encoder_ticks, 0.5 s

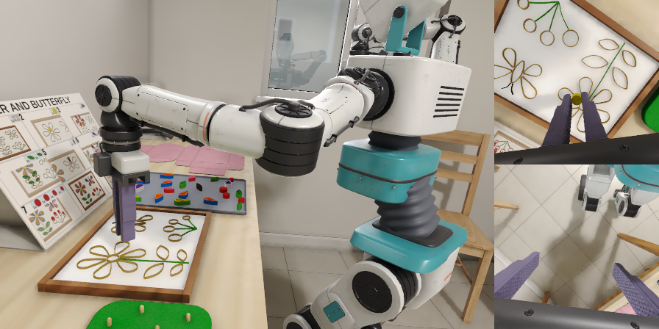R joints -16 138 44 123 -41 80 -125, 312 -203 273, 0 0 -100, 0 100 0, 128. L joints 118 114 -110 91 -100 96 -112, 228 656 56, 0 -2 -100, -100 1 0, 17. Torso joints 320. Base. Camera -318 856 370, 71 -65 -28, -65 -75 9
1868,3616,2554,3453,1576,2954,623,128,3395,3346,794,3085,907,3144,773,17,320,0,0,2048

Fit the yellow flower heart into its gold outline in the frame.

1868,3616,2554,3453,1576,2954,623,128,3394,3342,787,3020,895,3123,761,12,320,0,0,2048
